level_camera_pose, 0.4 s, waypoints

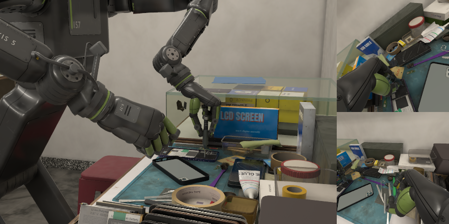R -31 214 700, 20 76 61, 95 0 -30, 16, tips 17 25 107, 17 69 108, 6 44 74, -10 40 66, -21 39 59. L 100 264 977, 3 100 -8, -98 4 21, 1, tips 17 -34 124, 16 -56 126, 6 -45 62, -10 -44 55, -20 -38 54. Base. Camera 349, 0 21 98, 100 1 0
R492553425520576561595500470016t500500500i500500500m500500500r500500500l500500500 L525566494503600492402504521001t500500500i500500500m500500500r500500500l500500500 B500500500

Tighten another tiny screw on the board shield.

Rt500499500i500501500m500500499 L525565494503600492402504521000t501482494i504519492l501500500
